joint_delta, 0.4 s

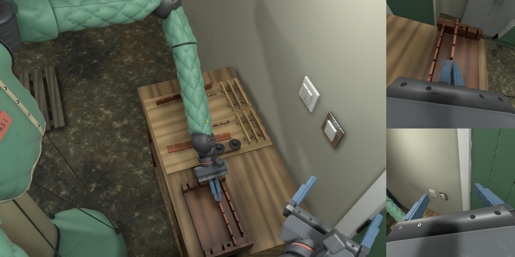R joints 44 32 -3 104 -100 66 -25, 879 -307 691, 65 75 -12, 76 -65 7, 110. L joints 78 34 -123 100 16 -3 -125, 712 -13 82, 23 -75 -63, -96 -29 0, 5. Torso joints 891. Camera 611 -566 1285, 1 58 -81, 100 -2 0

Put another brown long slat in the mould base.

L460506528478479515490495
